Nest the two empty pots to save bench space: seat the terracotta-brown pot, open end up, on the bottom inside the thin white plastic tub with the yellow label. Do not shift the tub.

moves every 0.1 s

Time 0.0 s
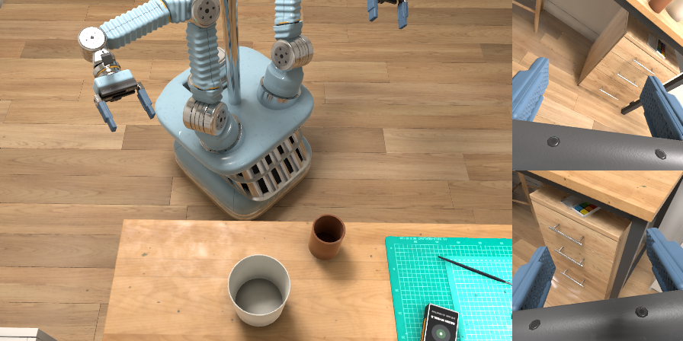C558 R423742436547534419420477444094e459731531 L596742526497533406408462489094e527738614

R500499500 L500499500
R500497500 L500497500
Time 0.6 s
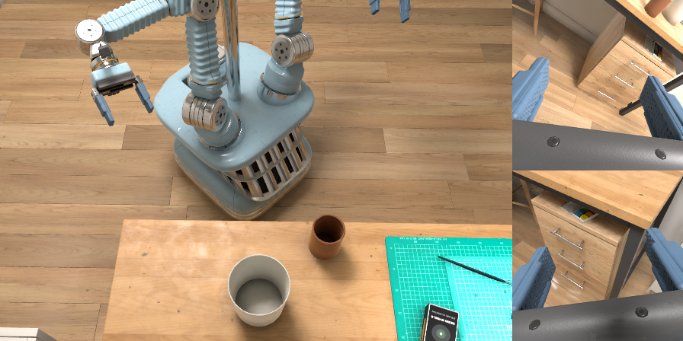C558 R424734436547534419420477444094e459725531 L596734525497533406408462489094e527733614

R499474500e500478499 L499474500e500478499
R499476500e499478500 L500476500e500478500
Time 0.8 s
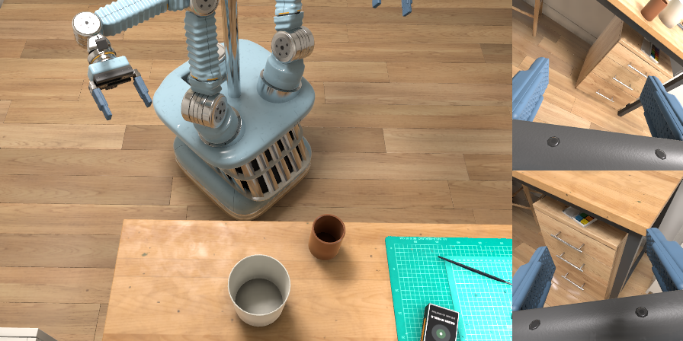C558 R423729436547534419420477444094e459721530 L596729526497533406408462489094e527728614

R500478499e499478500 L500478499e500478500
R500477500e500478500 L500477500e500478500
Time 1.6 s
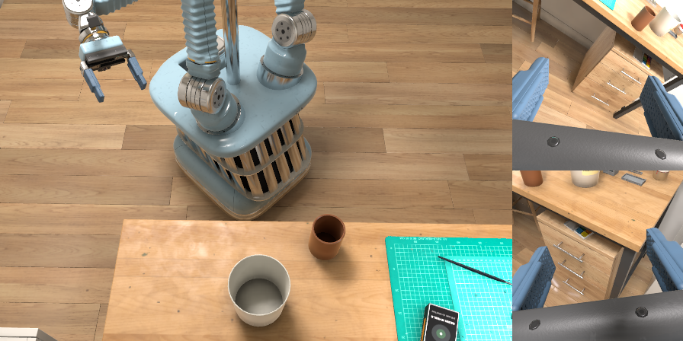C558 R423713436547534419420477444094e459703531 L596713526497533406408462489094e527710614

hold
hold
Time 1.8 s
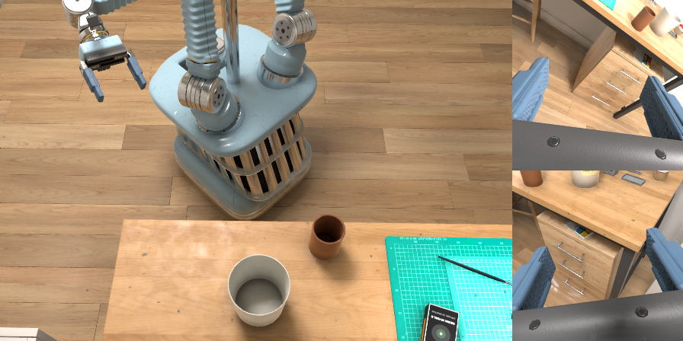C558 R423713436547534419420477444094e459702531 L596714526497533406408462489094e527710614

hold
hold
R506500491501497500500
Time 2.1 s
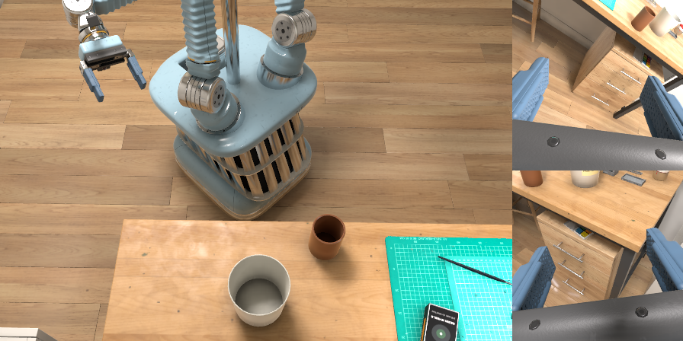C558 R423713436547534419420477444094e459702531 L596713526497533406408462489094e527710614

R514502481502493501500
R523503470503489502500
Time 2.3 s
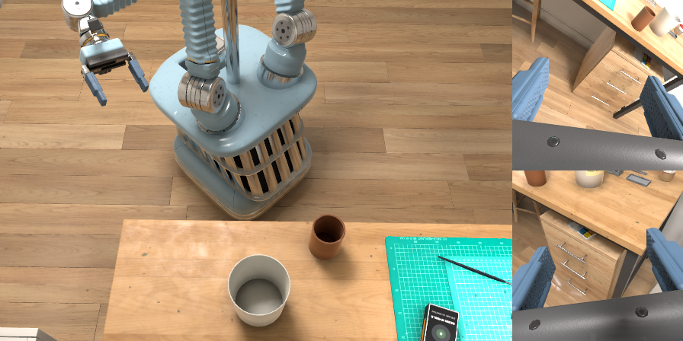C558 R426714432551536422423478440094e457701529 L596713526497533406408462489094e527710614

R531503464504486503500
R537504461505484504500
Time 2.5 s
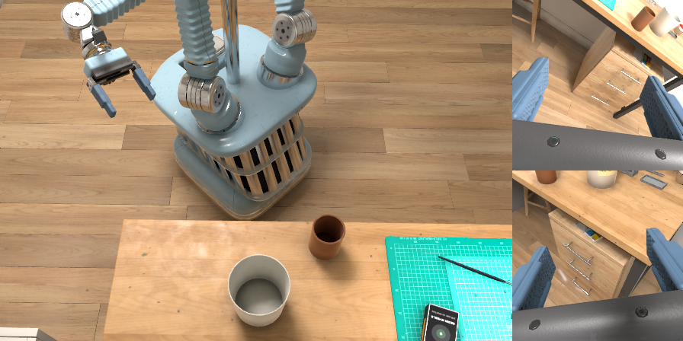C558 R432715425558539428430478432094e454700524 L596713526497533406408462489094e527710614

R539505462505484504492
R541504463505484504500
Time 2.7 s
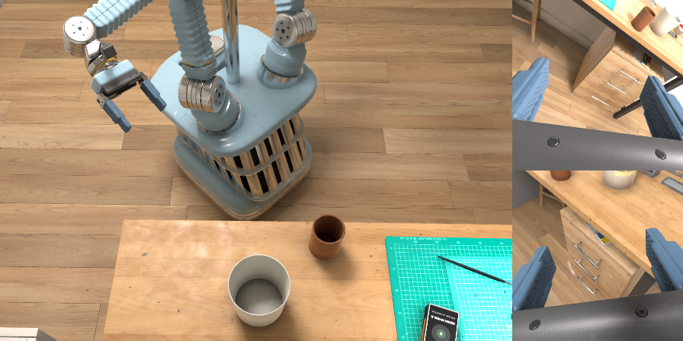C558 R441716417564544437439479423086e450698518 L596713526497533406408462489094e527710614

R542503465505485505489
R543504466505486505500
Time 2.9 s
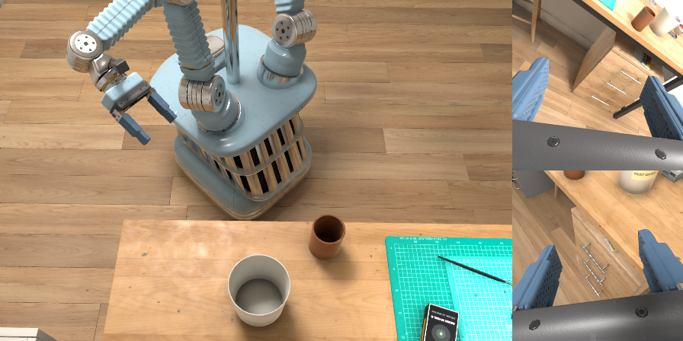C558 R449717409569548446449480416075e447697510 L596713526497533406408462489094e527710614

R544504468505487505488e493496462
R545504469506488506500
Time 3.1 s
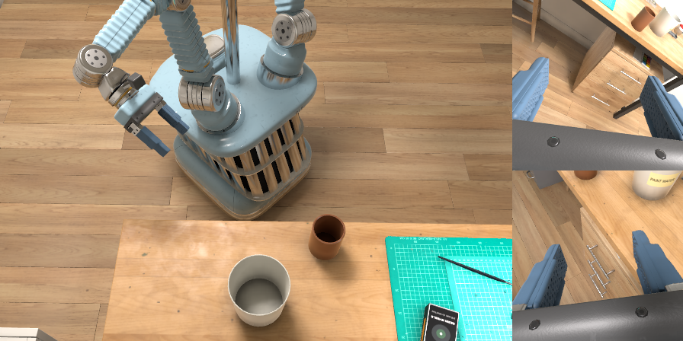C558 R458718403572553455458482411063e445696502 L596713525497533406408462489094e527710614

R546503471506490506489
R547503472505492506500
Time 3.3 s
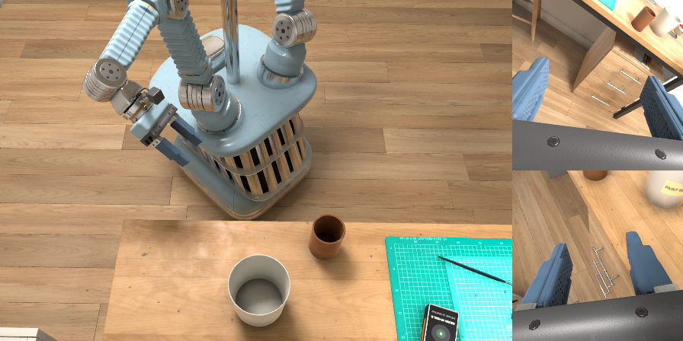C558 R468719396573559464466484407052e444696494 L596713525497533406408462489094e527710614

R548504473505494506492
R548504474505496505500
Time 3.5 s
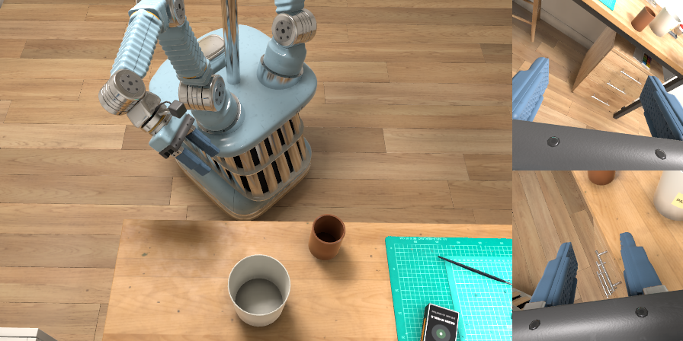C558 R478720391571563470472487405044e442697486 L596713525497533406408462489094e527710614

R548503475505497505500
R549503476505499506500
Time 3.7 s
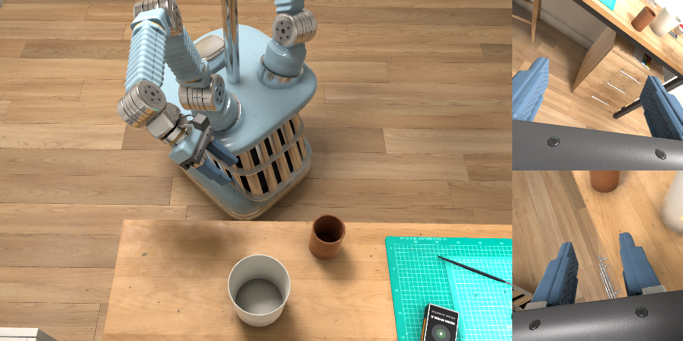C558 R488721385570567475475490404044e442698478 L596713525497533406408462489094e527710614

R550504478505500506500
R550504480504502505500
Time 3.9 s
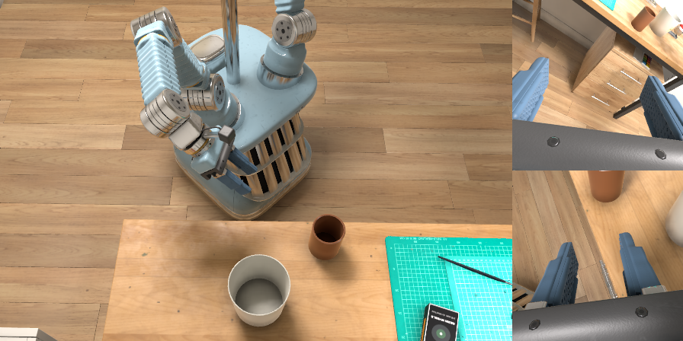C558 R499723380567571478476493403044e441701468 L596713525497533406408462489094e527710614

R551505481504504504497
R552505483504505504497
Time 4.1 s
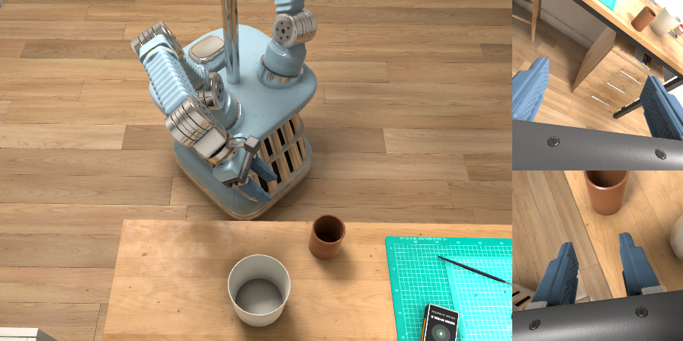C558 R509724376564574479474495404041e443704459 L596713525497533406408462489094e527710614

R553506485505506504500
R553507489504508503500
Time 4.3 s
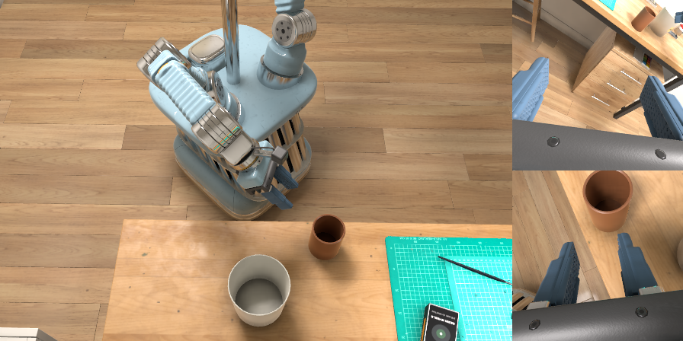C558 R520726373561577480471498404041e448708450 L596713525497533406408462489094e527710614

R550507493503509502500
R541505496501508501500
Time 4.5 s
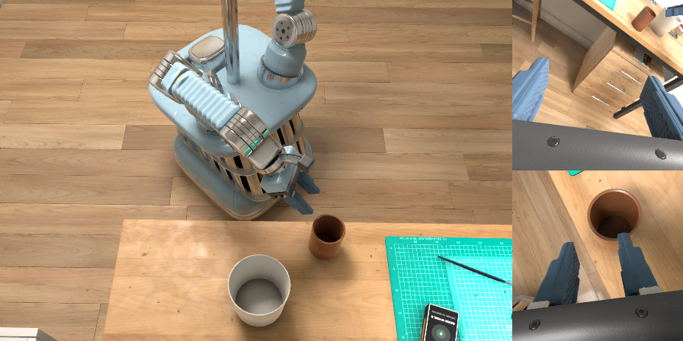C558 R531728371558579479465500406041e455711445 L596713525497533406408462489094e527710614

R528504498500507500500
R515501500
